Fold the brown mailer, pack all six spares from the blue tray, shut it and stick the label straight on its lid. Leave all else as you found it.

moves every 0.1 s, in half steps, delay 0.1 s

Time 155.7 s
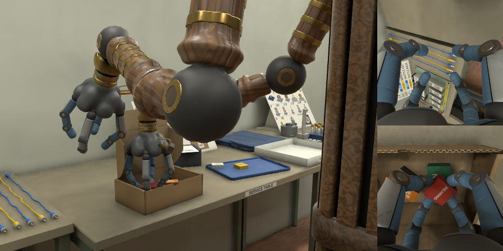C510 R466601528501600500400501502041t500470678i531500678m500531679r470500678e565511504 L430553490465587536593535506070t500545679i545500679m500456679r456500678e503517376

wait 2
Rt500513494i482499491m502481491r517500492
Rt500501500i499500500m500499500r501500500
Rt500499500i501500500m500501500r499500500
Rt500499500i501500500m500501500r499500500
Rt500498499i501500499m500502499r499500499
R504504500t500498500i502500500m500503500r498500500
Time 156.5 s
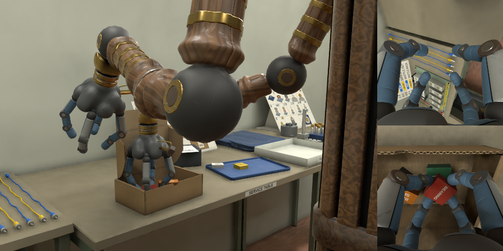C510 R466602528500600500400500502046t500467678i534499679m500533678r468500678e566511504 L430553490465587536593535506070t500545679i545500679m500456679r456500678e503517376

Rt500491500i509500500m500510500r491500500
Rt500487501i512501501m500513501r487500501
Rt500487501i513501501m500513501r486500501
Rt500490501i508501501m500510501r489500501
Rt500497500i501500500m500501500r491500501
Rt500503500i497500500m500497500
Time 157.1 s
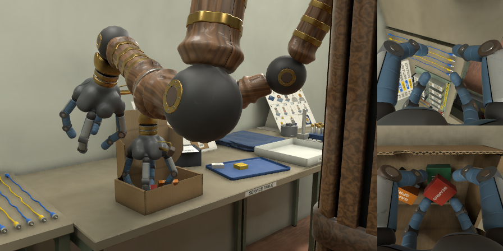C510 R466603528500600500400500502074t500453679i547500679m500547679r457500677e566511504 L430553490465587536593535506070t500545679i545500679m500456679r456500678e503517376

R508478502r494500502
R510434501t500503500r503500501
R536418498r506500500
R578436499t500501500
R612464507
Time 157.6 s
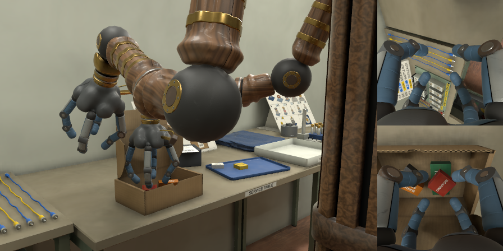C510 R469592528499600500400499502068t500456679i544500679m500544679r453500679e571514503 L430553491465587536593535506070t500545679i545500679m500456679r456500678e503517376

R627482520
R626494544500504498500
R614500573500506498500
R603500590500508498500
R600500596500510496500
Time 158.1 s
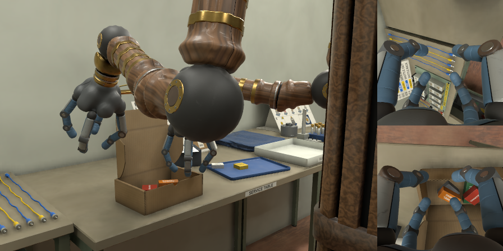C510 R500586537499600500400499504068t500457679i544500679m500544679r456500679e595521493 L430553490465587536593535506070t500545679i545500679m500456679r456500678e503517376

R598502600502504496500
R590502606502494498500
R581502611500482498500
R571504618500474498500
R565506622502468498500
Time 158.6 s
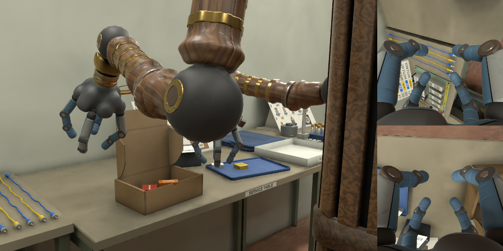C510 R524587565499600499400499501067t500457679i544500679m500544679r456500679e600521494 L430553490465587536593535506070t500545679i545500679m500456679r456500678e503517376

R565506622502466498500
R565504622502466500500
R565502622502466500500
R565504620502468500500
R563508620504468500500
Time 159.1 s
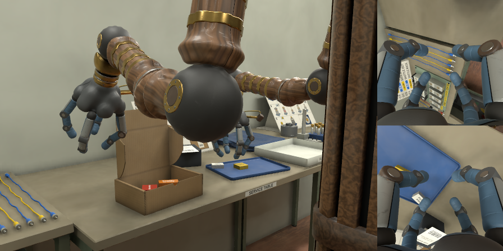C510 R541589598500600499405499470067t500457679i544500679m500544679r456500679e594518509 L430553491465587536593535506070t500545679i545500679m500456679r456500678e503517376

R552526595504474498500
R531554556502484498500
R513556521
R506528504504498500500
hold
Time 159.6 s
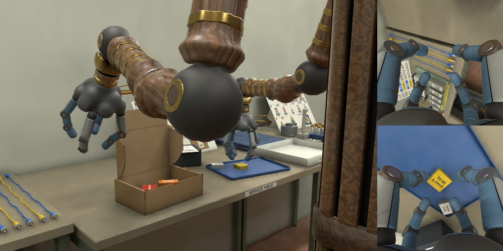C510 R552599619500600498412499452067t500457679i544500679m500544679r456500679e591513524 L430553491465587536593535506070t500545679i545500679m500456679r456500678e503517376

hold
hold
R498520500t500505500i494500500m500494500r506500500
R498538500t500511500i488500500m500489500r511500500
R500540500t500512500i487500500m500488500r512500500
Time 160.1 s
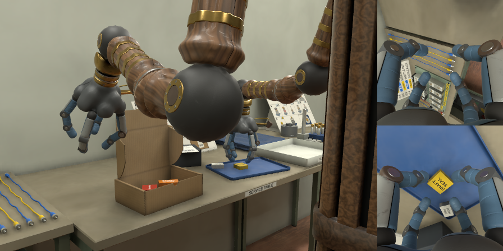C510 R552601619500600500413500451065t500458679i542500679m500543679r457500679e591513524 L430553491465587536593535506070t500545679i545500679m500456679r456500678e503517376

R500532498t500512500i487500500m500487500r513500500
R502518496t500503500i498500499m500497499r503500499
Rt500507497i488500495m500488495r512500495
Rt500516491i476500487m500476487r524500487
Rt500524486i465500479m500465479r535500479
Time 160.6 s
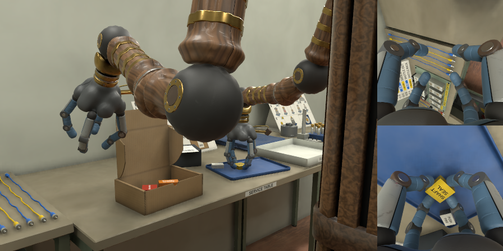C510 R551608619500600500413500451040t500471679i530500678m500531679r470500679e590513525 L430553491465587536593535506070t500545679i545500679m500456679r456500678e503517376

hold
Ri467500480m500467480r533500480
hold
Rt500522488
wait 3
R500496498
R500468498
R502434498
R502418498
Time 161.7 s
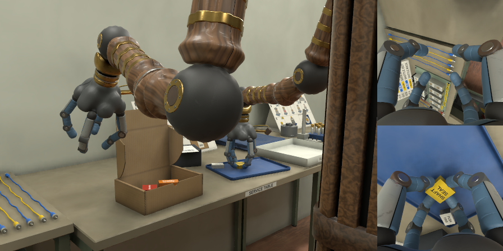C510 R551606619500600500413500451037t500472677i528500678m500529678r471500678e591513524 L430553491465587536593535506070t500545679i545500679m500456679r456500678e503517376

R500424498
R500454498
R502484498
hold
hold
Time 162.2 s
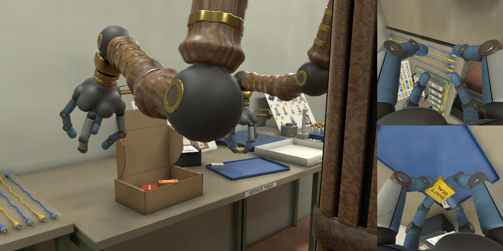C510 R551591619500600501413500451037t500472677i528500678m500529678r471500678e592514522 L430553491465587536593535506070t500545679i545500679m500456679r456500678e503517376

hold
hold
hold
R502496498
hold
hold
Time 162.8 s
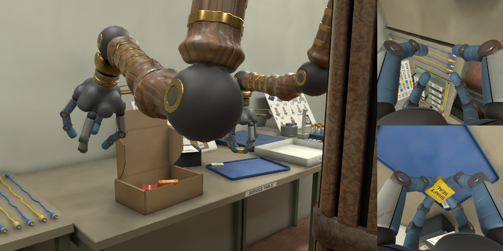C510 R552591619500600500413500451037t500472677i528500678m500529678r471500678e592514522 L430553491465587536593535506070t500545679i545500679m500456679r456500678e503517376

hold
R475496452500514500500
R450492405500526500500
R441490384500530498500
R441490384500532500500
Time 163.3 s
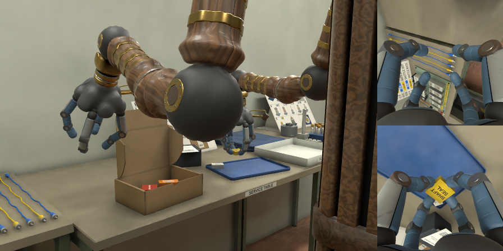C510 R545590606500600500407500463037t500472677i528500678m500529678r471500678e593517515 L430553491465587536593535506070t500545679i545500679m500456679r456500678e503517376

R441492384500532500500
R441492386498530500500
R441492388498530502500
R443492388498530502500
R441492386498530502500
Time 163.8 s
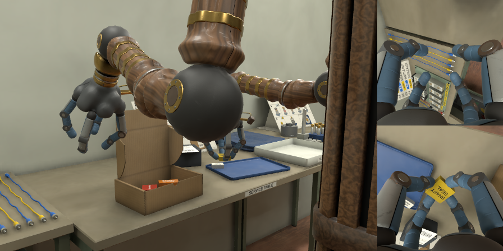C510 R528588576500600501400500492037t500472677i528500678m500529678r471500678e598521499 L430553491465587536593535506070t500545679i545500679m500456679r456500678e503517376

R439492388498528500500
R430494396498516500500
R420496403
R413498409498496502500
R411500412498492502500
